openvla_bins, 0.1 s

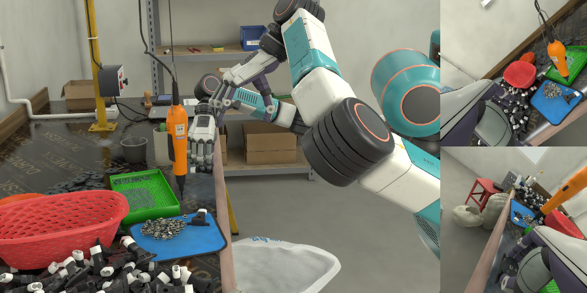R -33 47 1458, 3 95 32, -18 32 -93, 32, tips 16 23 122, 21 69 123, 3 70 123, -12 63 120, -28 65 108. L 44 -57 1006, 4 94 33, 100 -5 3, 80, tips 15 0 122, 21 -95 122, 4 -95 123, -12 -96 120, -28 -95 102. Camera 587, -3 -94 -33

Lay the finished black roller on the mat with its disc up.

133 131 114 129 141 133 47 127 129 128 128 127 128 128 127 128 128 128 128 128 128 128 125 136 124 128 128 128 169 128 125 128 128 131 128 128 131 128 128 131 128 128 131 129
